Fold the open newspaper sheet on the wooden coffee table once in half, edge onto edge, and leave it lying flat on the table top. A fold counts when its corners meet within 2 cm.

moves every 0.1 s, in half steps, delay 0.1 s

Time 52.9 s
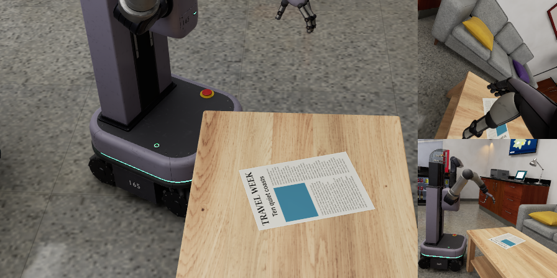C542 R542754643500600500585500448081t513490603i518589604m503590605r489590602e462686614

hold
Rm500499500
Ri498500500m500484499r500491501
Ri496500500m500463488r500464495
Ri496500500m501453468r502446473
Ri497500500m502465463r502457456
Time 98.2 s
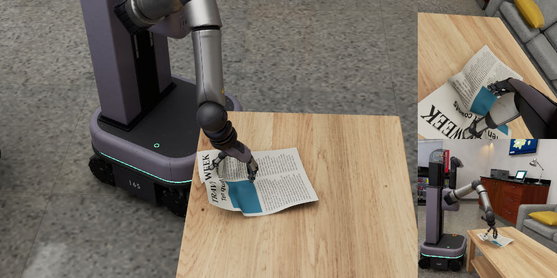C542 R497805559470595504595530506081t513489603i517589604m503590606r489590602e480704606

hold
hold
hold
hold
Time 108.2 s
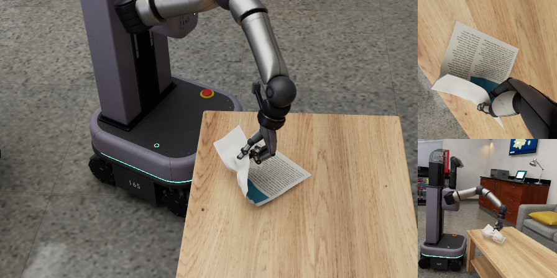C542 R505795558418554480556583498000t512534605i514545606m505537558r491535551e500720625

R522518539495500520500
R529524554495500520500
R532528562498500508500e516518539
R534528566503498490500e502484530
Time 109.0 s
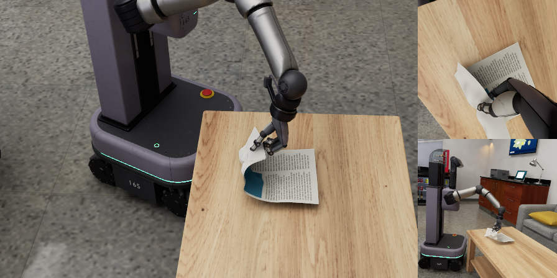C542 R515803574423561479562579501000t512534605i514545606m505537558r491535551e502717633

R522508529512484463500
R521504523510484469500
R515502517507488478500
R508500508503494486500
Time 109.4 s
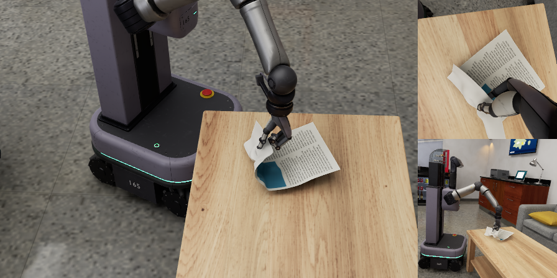C542 R518805577438575477575565511000t512534605i514545606m505537558r491535551e498710631

R504500504
hold
hold
hold
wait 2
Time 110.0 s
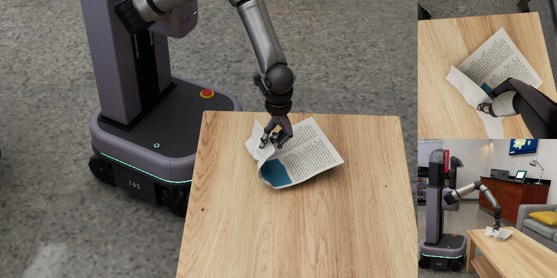C542 R519805578440577477577563512000t512534605i514545606m505537558r491535551e497709631

hold
R498500500
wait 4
R508480502504500494500
R516460505507500486500
R528430506509498479500e463452490
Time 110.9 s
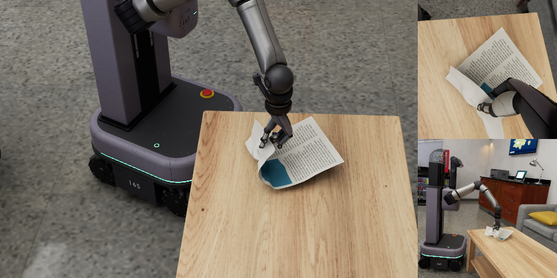C542 R520803578442579478578561513000t512534605i514545606m505537558r491535551e496708630

R534410504510496475500e453440489
R534392500512494471500
R530384500512490471500
R520380497512488471500
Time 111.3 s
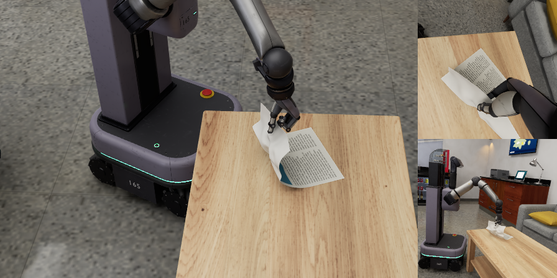C542 R526788578456588482586547519000t512534605i514544606m505537558r491535551e488698629

R510378495512484473500
R495378488511476477500
R483380481511468481500e450466491
R470388472511462485500e459476486
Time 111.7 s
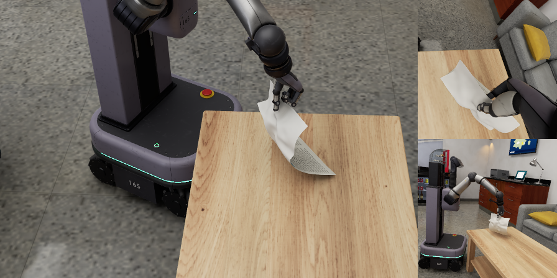C542 R527768577471594483589533532000t512534605i514544606m505537558r491535551e478690627

R464398466509456486500e467486480
R460414462509452490500e474494468
R460434462506450492500e484504465
R464456466506450494500e492512463
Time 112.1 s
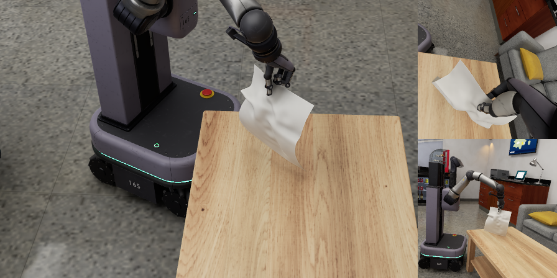C542 R521753570482597482579525556000t512534605i514544606m505537558r491535551e473688623

R468474470506450494500
R470484472506450496500
R470488472504450498500e502522460
R470492472504448498500e504524462
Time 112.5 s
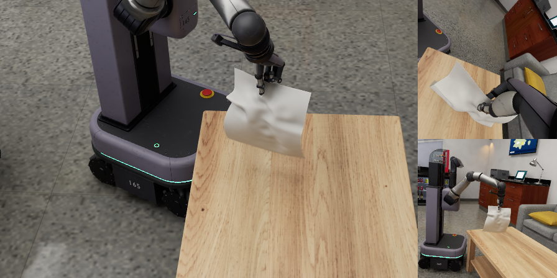C542 R516750565489598481561521577000t512534605i514544606m505537558r491535551e472691616

R471494474504448498500
R473494476504448498500
R473494476504450498500
R473494478504450500500
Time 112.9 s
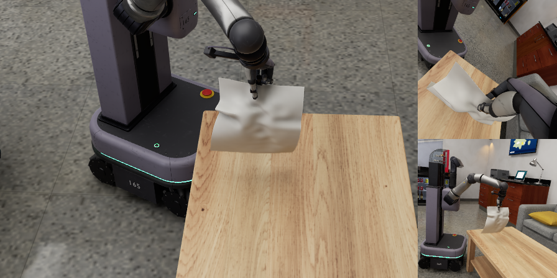C542 R512749561496598481536519591000t511534605i514544606m505537558r491535551e472695610

R475494478502450500500
R475496480502450500500
R477496481502448500500e511526479
R477496483502448500500e513526483
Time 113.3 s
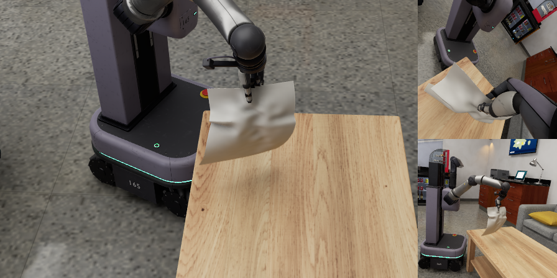C542 R508749557502598483508517598000t511534605i514544606m505537558r491535551e473699605

R479496483500448500500e517526487
R481498485500450500500e517524491
R481498485500450500500e518522495
R481498485500448500500e520518497
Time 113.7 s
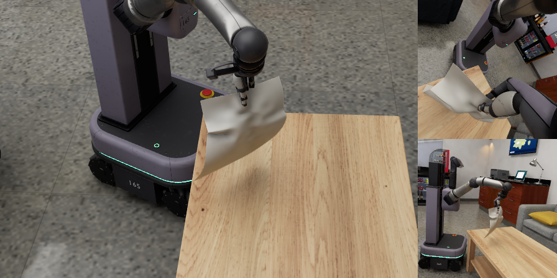C542 R505748554507599484480517597000t511534605i514544606m505537558r491535551e475703604

R481500485500448500500e518516499
R481500485500448500500e514512501
R479502485500448500500e512510503
R481500487498448502500e515508509
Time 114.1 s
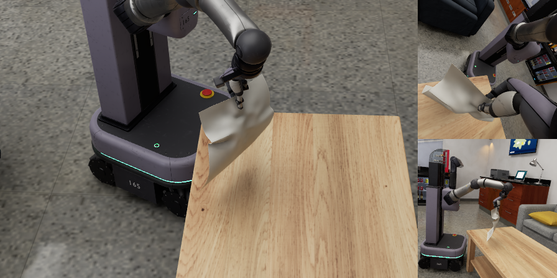C542 R502749551511599487453517587000t511534605i514544606m505537558r491535551e478705604

R481502487498448502500e521510513
R483502489500450500500e527510518
R483502489500450500500e529510520
R486502491500448500500e531510524
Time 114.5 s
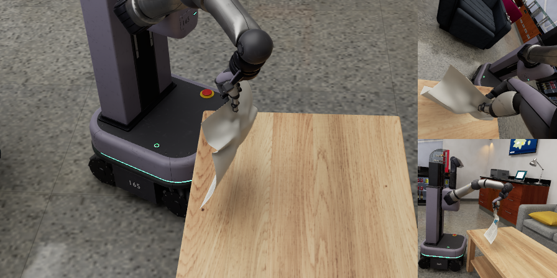C542 R499750549514599491430517569000t510534605i514544606m505537558r491535551e482706606

R488504491500448500500e531510526
R490504493500448500500e530508528
R492508496500448500500e530508532
R500520498498448496500e532508534
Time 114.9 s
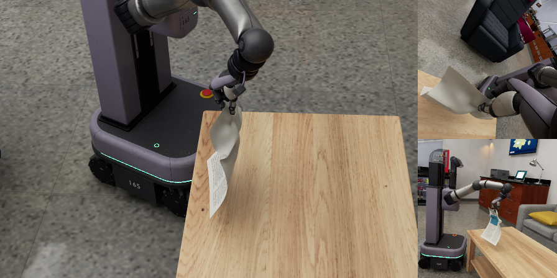C542 R497751548516599495413517546000t510534605i514544606m505537558r491535551e486708610

R510538499498450494500
R522562497497454488500
R532584496497460484500e527518524
R540598498497472480500e529530516
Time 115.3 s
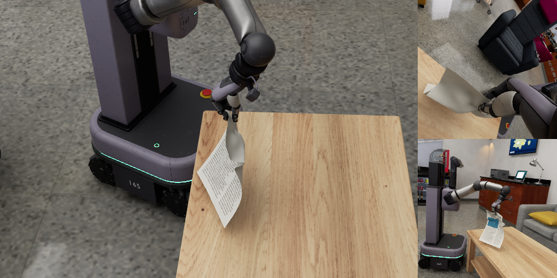C542 R500759547523597499405523521000t510534605i514544606m505537558r491535551e491709616

R546606501499484480500e528540506
R552608501499494482500
R554606503499498484500
R556606503499500486500
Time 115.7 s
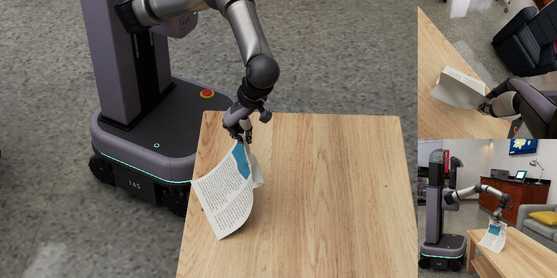C542 R509777547533594501406532514000t510534605i514544606m505537558r491535551e495716616

R556604505501500486500
R554604505501502488500
R554600505
R546584505498500494500
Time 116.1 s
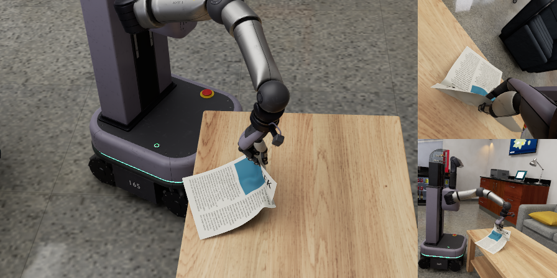C542 R518794548539592501409538515000t510534605i514544606m505537558r491535551e497725613

R538566504
R522540503
R512520503500500498500
hold
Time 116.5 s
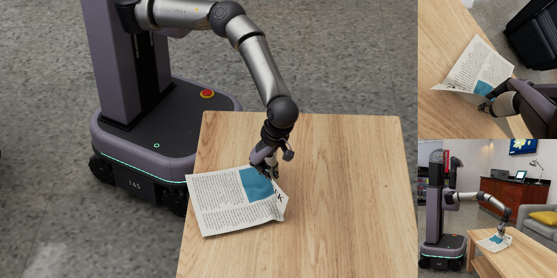C542 R523803548540592501409540515000t510534605i514544606m505537558r491535551e498732611

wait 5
R500496502
hold
hold
R504502496498506500500
R507510488498510500500
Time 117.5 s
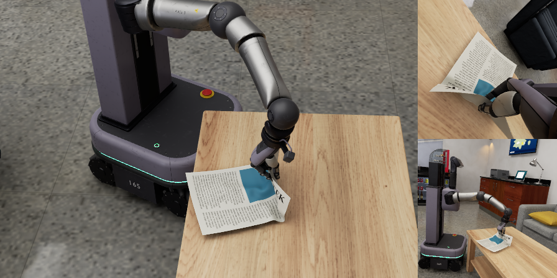C542 R523803548541591501410540515000t510534605i514544606m505537558r491535551e498732611

R509520481498516500500
R510526475500520500500
R509526477500520500500
R507524480500518500500
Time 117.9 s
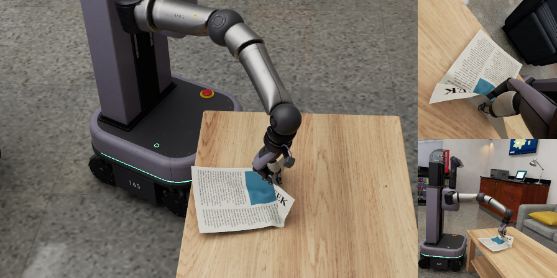C542 R525807545540591497411540523000t510534605i514544606m505537558r491535551e495738605

R503514488
hold
R500502498
hold
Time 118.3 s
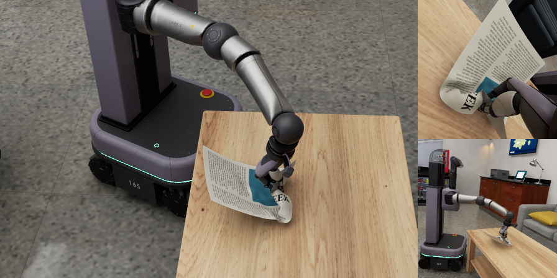C542 R525809542540591494413540528000t510534605i514544606m505537558r491535551e493741602

hold
hold
hold
hold
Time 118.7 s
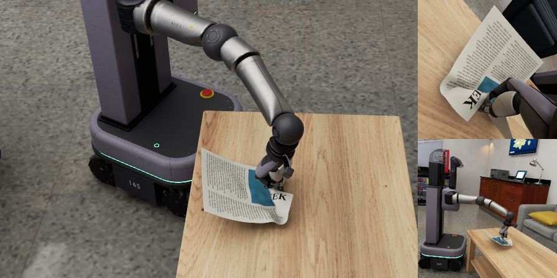C542 R525809542540591494413540528000t510534605i514544606m505537558r491535551e493741602

R500498502498502498500t503501500i500499500
Rt502484502i498516503m500500502r500499502
R500496502t502467501i498534501m500500504r500499504
R500490502t501464499i499536499m500500504r500499504
